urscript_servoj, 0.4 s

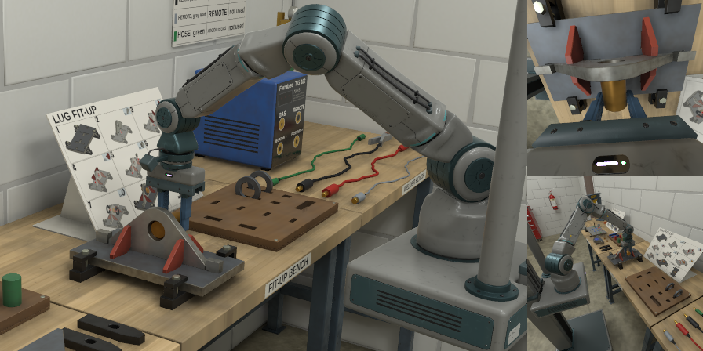R joints -53 50 -42 93 40 53 78, 564 236 913, 0 0 -100, 99 15 0, 40. Torso joints 549. Base. Camera -546 1505 1524, 55 -78 -29, -80 -59 6
servoj([-0.9243, 0.8672, -0.7322, 1.6241, 0.6934, 0.9263, 1.3559])
rq_move(163)
set_torso([0.549])
set_base([0.000, 0.000, 0.0000])

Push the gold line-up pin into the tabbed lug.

servoj([-0.9360, 0.8668, -0.7306, 1.6148, 0.6934, 0.9331, 1.3732])
rq_move(186)
